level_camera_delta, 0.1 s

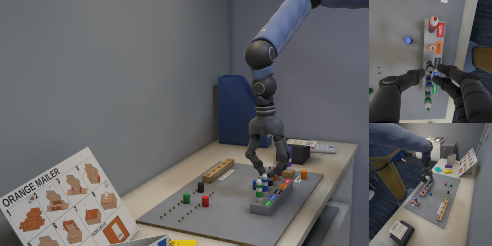R 252 491 1431, 6 100 -3, 88 -7 -46, 20, tips 0 -23 176, 15 24 178, -15 15 176. Base. Camera 603, -1 23 97, 100 3 0

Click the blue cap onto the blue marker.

R500500500500500500505t500499501i500500500m500508502 B500500500
